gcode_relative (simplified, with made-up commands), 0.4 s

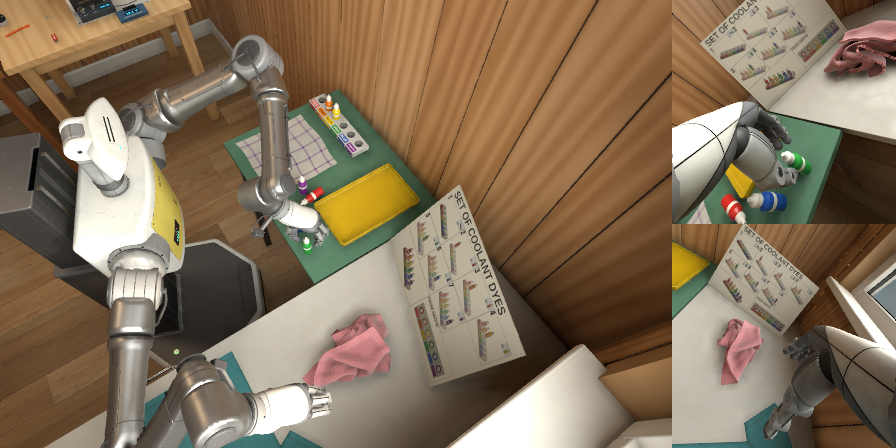R 377 -560 233, 0 0 -100, 100 0 0, 104, tips 9 -10 133, 25 112 135, 7 113 135, -11 113 131. L 478 -131 76, 0 0 -100, -96 27 0, 38, tips 14 -24 134, 26 -78 136, 6 -78 135, -11 -44 71. Base. Camera 444 -666 1154, 10 46 -88, 98 -22 0

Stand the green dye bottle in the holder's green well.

T1 G91 G1 X0.1 Y-0.3 Z-0.2
T2 G91 G1 X0.3 Y-0.5 Z-22.7 A0.0 B0.0 C0.0 S23.6
T2 M100 (thumb) 1.4 -6.5 0.0
T2 M100 (index) 0.0 8.5 0.1
T2 M100 (middle) 0.0 7.1 0.0
